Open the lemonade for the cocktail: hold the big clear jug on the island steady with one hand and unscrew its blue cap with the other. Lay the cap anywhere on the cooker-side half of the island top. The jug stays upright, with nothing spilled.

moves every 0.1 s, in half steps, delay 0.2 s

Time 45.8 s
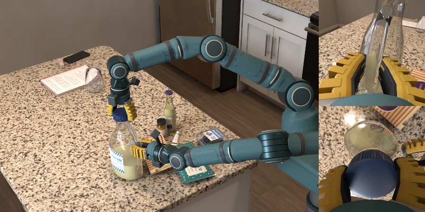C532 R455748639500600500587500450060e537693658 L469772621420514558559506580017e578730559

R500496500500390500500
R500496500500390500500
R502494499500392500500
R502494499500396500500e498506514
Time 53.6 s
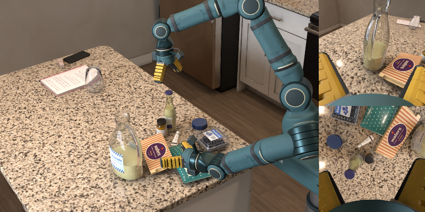C532 R499734683510599488439496420086e575663682 L500764599419514558559507581087e594706533

R421494432485554488500
R425498435482554491500
R429500435479554493500
R430502437476554496500
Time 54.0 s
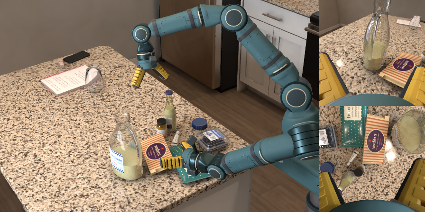C532 R482732669513596474413498451086e559673680 L500765599419514558559507581087e594707533

R434504439475554499500
R436504440475552499500
R442504447477546498500
R450502454482540500500
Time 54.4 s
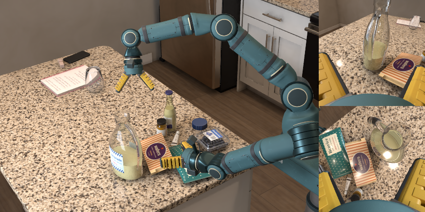C532 R466733653502589454400498492086e550681677 L500764599419514558559507581087e594706533

R463502467487530500500
R479500481492518502500
R491500496496508502500
hold
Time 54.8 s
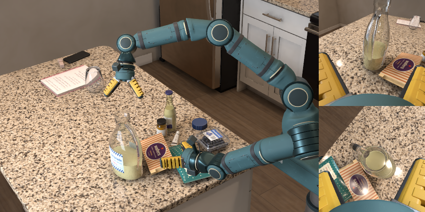C532 R457733644490583445402500517086e546685674 L500764599420514558559507581087e594707533

hold
hold
R500516496
R496534493
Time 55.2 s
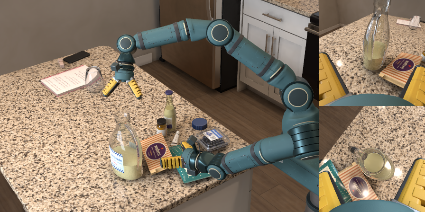C532 R456733644489582444402500520086e546685674 L500764599420514558559507581087e594707533

R495550489
R494554487500500500495
R494552483
R495542480500500500490
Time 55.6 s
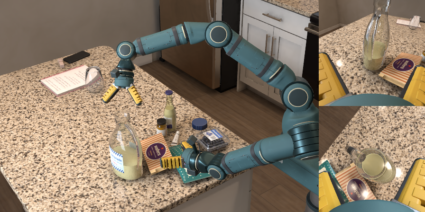C532 R455740642489582444402499519086e545686674 L500764599420514558559507581087e594707533

R495534478
R497528481
R499518489
hold
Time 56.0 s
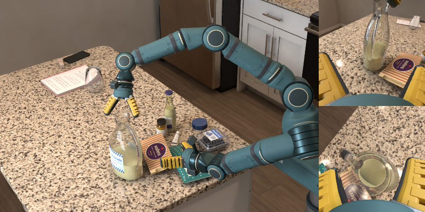C532 R454749638489582444402500519076e542689673 L500764599420514558559507581087e594707533

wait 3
R500500500500500500460
R500500500500500500460
R500500500500500500460
hold
hold
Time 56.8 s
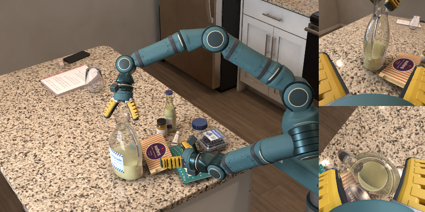C532 R454750637489582444402500519076e542690673 L500764599420514558559507581087e594707533

R498500501500500500460
R498500501500500500490
R498500501500500500490
R498496501501500502490
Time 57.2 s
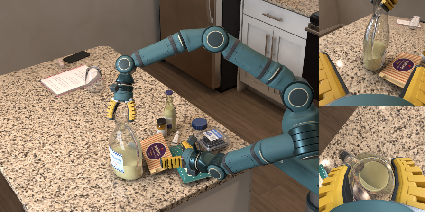C532 R455750637489582444402500519054e542690673 L500764599420514558559507581087e594707533

R498490501
R498482501
R500474500
R502466499
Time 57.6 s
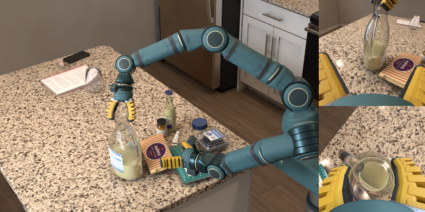C532 R454750637489582444402500519054e542690673 L500765599420514558559507581087e594707533

R503460501
R501466502
R501480502
hold
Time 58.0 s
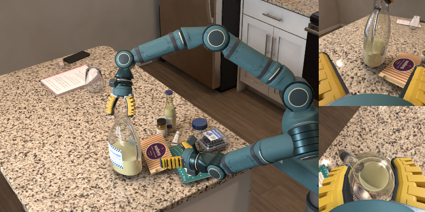C532 R454745637489582444402500519054e542689672 L500764599420514558559507581087e594707533

hold
hold
R496494520500508500500
R491494540500518500500e505498520
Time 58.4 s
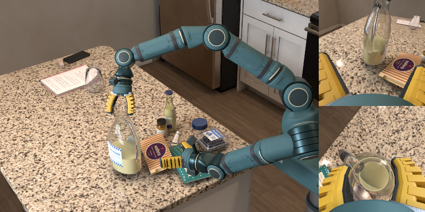C532 R454744637489582444402499519054e543688672 L499765599420514558559507581087e594707533

R483494569500528500500
R480494584500534500500
R477492592500538500500
R477494592503540501500
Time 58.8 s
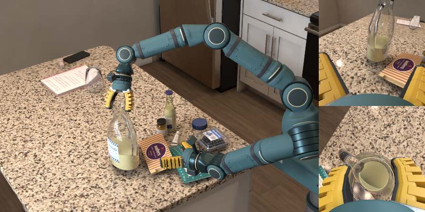C532 R451744647481582446406500533054e544688675 L500765599420514558559507581087e594706533

R476494595503540501500
R478494594503538501500
R481494595500540500500
R486494592500540500500
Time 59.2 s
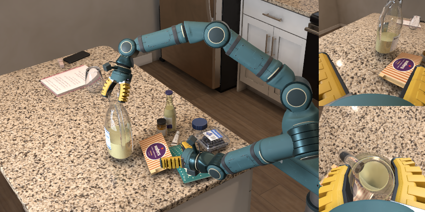C532 R446744666466582454419499558054e545688680 L500765599420514558559507581087e594707533

R495494592500538500500
R503494595502540499500
R510492596501540502500
R516492593501538502500
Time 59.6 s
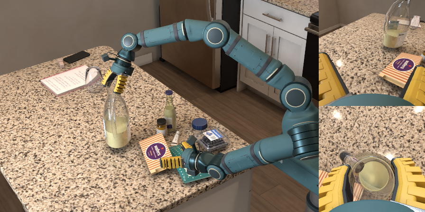C532 R442744686455582465438500579054e546690683 L499765599420514558559507581087e594707533

R522494592502538499500
R521494595501540497500
R519500591502538499500
R519506587500536500500
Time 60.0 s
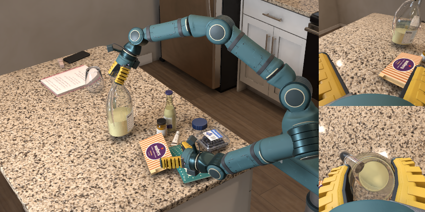C532 R444744703447582477460500592054e549688687 L499765599420514558559507581087e594707533

R517514570500528500500
R512518546500518500500
R507522519500510500500
R504520504
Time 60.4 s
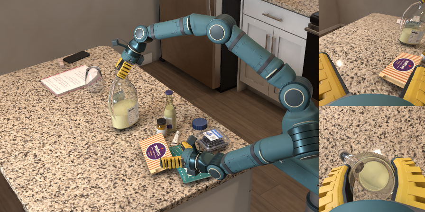C532 R448747722443582492485500599054e550688690 L500765600420514558559507581087e594707533

R504510498
hold
hold
R502502499500500500522
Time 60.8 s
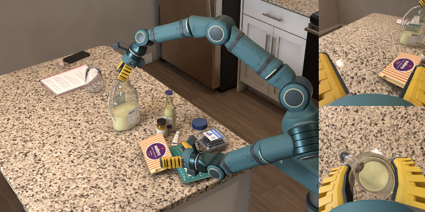C532 R448750723443582494488499599054e550689691 L499765599420514558559507581087e594706533

hold
hold
hold
hold
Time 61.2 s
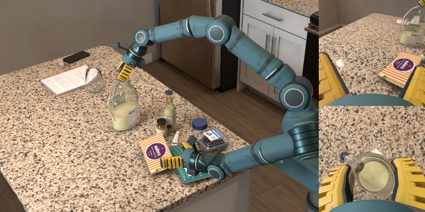C532 R448750723443582494488499599054e550689691 L500764599420514558559507581087e594706533

hold
R504492500
R514478502
R526456503499500498500
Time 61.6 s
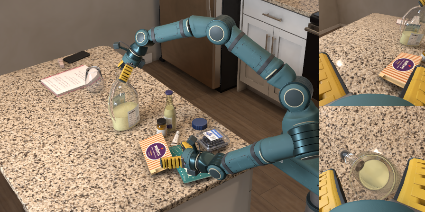C532 R448751723443582494488499599079e550689691 L500764599420514558559507581087e594707533

R538436505499500494500
R547422503501500488503e535458494
R549416504503500479500e527466491
R549418504503500471506
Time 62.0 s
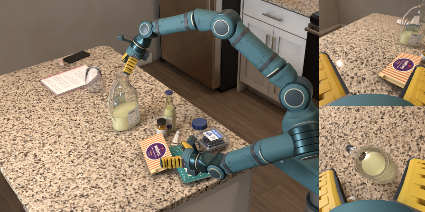C532 R454740724445583494488500599079e554683690 L500764599420514558559507581087e594707533

R543426505503500470500
R533440503502500472500
R524456504503500479500
R516476501502500486500
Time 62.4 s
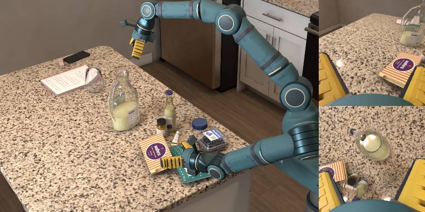C532 R463726725459591496488500599085e558678688 L500764599420514558559507581087e594706533

R506490499
hold
hold
hold
